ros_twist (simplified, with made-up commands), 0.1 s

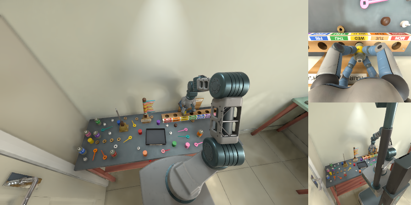R 502 -229 97, 8 -1 -100, 77 63 5, 28, tips 0 -23 157, 24 0 157, 0 23 157, -23 0 157. Base. Camera 18 145 789, 66 -16 -73, -23 -97 0

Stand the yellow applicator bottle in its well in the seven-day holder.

twist: {linear: {x: 0.008, y: 0.003, z: -0.044}, angular: {x: 0.00, y: 0.00, z: 0.00}}
gripper: {position: 0.013}
thumb: {thumb_x: 0.000, thumb_y: 0.000, thumb_z: 0.000}
index: {index_x: 0.000, index_y: 0.000, index_z: 0.000}
middle: {middle_x: 0.000, middle_y: 0.000, middle_z: 0.000}
ring: {ring_x: 0.000, ring_y: 0.000, ring_z: 0.000}
cmd_vel: {linear: {x: 0.000, y: 0.000}, angular: {z: 0.00}}
